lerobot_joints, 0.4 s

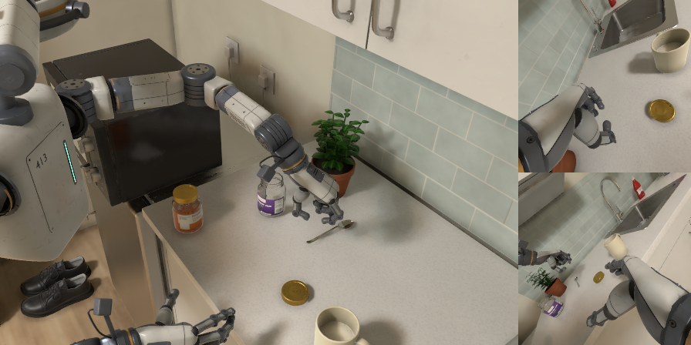R joints 57 74 -105 120 -85 -30 -131, 404 -107 97, 23 95 -21, 97 -24 -1, 96, tips 15 -12 123, 21 106 124, 4 107 125, -12 107 122, -28 105 102. L joints 89 36 -90 79 66 -59 42, 595 128 127, 1 -1 -100, -99 15 -1, 14, tips 17 -25 106, 17 -66 107, 6 -43 74, -10 -40 66, -21 -39 60. Torso joints 642. Camera 622 -682 857, -15 79 -60, 98 19 0
{"right_j1.pos": 56.6, "right_j2.pos": 74.4, "right_j3.pos": -105.0, "right_j4.pos": 120.1, "right_j5.pos": -84.9, "right_j6.pos": -30.1, "right_j7.pos": -130.9, "right_grip.pos": 100, "right_thumb_x.pos": 15.2, "right_thumb_y.pos": -12.2, "right_thumb_z.pos": 122.6, "right_index_x.pos": 21.1, "right_index_y.pos": 106.2, "right_index_z.pos": 124.0, "right_middle_x.pos": 4.0, "right_middle_y.pos": 106.6, "right_middle_z.pos": 125.1, "right_ring_x.pos": -12.4, "right_ring_y.pos": 106.7, "right_ring_z.pos": 121.9, "right_little_x.pos": -27.9, "right_little_y.pos": 104.9, "right_little_z.pos": 101.9, "left_j1.pos": 88.8, "left_j2.pos": 35.5, "left_j3.pos": -90.5, "left_j4.pos": 79.3, "left_j5.pos": 65.5, "left_j6.pos": -58.8, "left_j7.pos": 42.0, "left_grip.pos": 15, "left_thumb_x.pos": 17.3, "left_thumb_y.pos": -25.2, "left_thumb_z.pos": 106.3, "left_index_x.pos": 17.5, "left_index_y.pos": -65.5, "left_index_z.pos": 107.2, "left_middle_x.pos": 6.0, "left_middle_y.pos": -43.5, "left_middle_z.pos": 73.7, "left_ring_x.pos": -10.1, "left_ring_y.pos": -40.1, "left_ring_z.pos": 66.1, "left_little_x.pos": -21.3, "left_little_y.pos": -39.0, "left_little_z.pos": 59.6, "t1.pos": 641.6}

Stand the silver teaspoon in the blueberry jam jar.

{"right_j1.pos": 56.1, "right_j2.pos": 78.3, "right_j3.pos": -105.4, "right_j4.pos": 119.5, "right_j5.pos": -92.6, "right_j6.pos": -30.5, "right_j7.pos": -123.3, "right_grip.pos": 100, "right_thumb_x.pos": 14.9, "right_thumb_y.pos": -13.0, "right_thumb_z.pos": 123.2, "right_index_x.pos": 21.1, "right_index_y.pos": 107.1, "right_index_z.pos": 123.4, "right_middle_x.pos": 4.0, "right_middle_y.pos": 106.8, "right_middle_z.pos": 125.1, "right_ring_x.pos": -12.5, "right_ring_y.pos": 106.7, "right_ring_z.pos": 121.9, "right_little_x.pos": -27.8, "right_little_y.pos": 105.1, "right_little_z.pos": 102.1, "left_j1.pos": 82.9, "left_j2.pos": 41.1, "left_j3.pos": -85.9, "left_j4.pos": 71.6, "left_j5.pos": 84.1, "left_j6.pos": -50.5, "left_j7.pos": 2.2, "left_grip.pos": 13, "left_thumb_x.pos": 17.4, "left_thumb_y.pos": -27.6, "left_thumb_z.pos": 106.7, "left_index_x.pos": 17.8, "left_index_y.pos": -66.7, "left_index_z.pos": 107.7, "left_middle_x.pos": 6.3, "left_middle_y.pos": -43.4, "left_middle_z.pos": 73.9, "left_ring_x.pos": -10.1, "left_ring_y.pos": -40.0, "left_ring_z.pos": 66.3, "left_little_x.pos": -21.4, "left_little_y.pos": -39.1, "left_little_z.pos": 59.7, "t1.pos": 641.6}
